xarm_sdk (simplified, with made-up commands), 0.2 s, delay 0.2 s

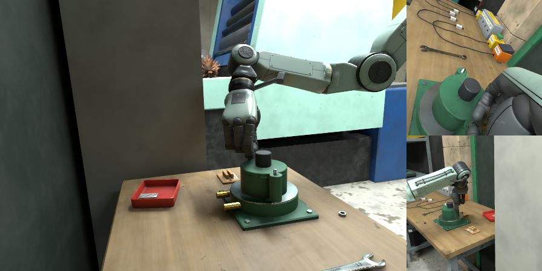R 697 37 916, -9 5 -100, 47 88 0, 2, tips 23 40 129, 25 70 131, 8 52 89, -13 49 80. Camera 896 643 1110, -14 -97 -21, -99 15 -5
arm.set_servo_cartesian([697.2, 36.6, 915.9, 179.9, -5.6, 152.2])
arm.set_gripper_position(15)
arm.move_thumb(22.6, 40.0, 128.7)
arm.move_index(24.6, 70.1, 131.0)
arm.move_middle(8.2, 52.3, 89.5)
arm.move_ring(-13.2, 48.6, 79.7)

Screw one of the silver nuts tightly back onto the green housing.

arm.set_servo_cartesian([696.6, 37.3, 916.2, 179.8, -5.9, 152.0])
arm.set_gripper_position(0)
arm.move_thumb(22.5, 42.4, 127.1)
arm.move_index(25.1, 65.0, 129.0)
arm.move_middle(8.2, 52.3, 87.0)
arm.move_ring(-13.2, 48.6, 77.7)
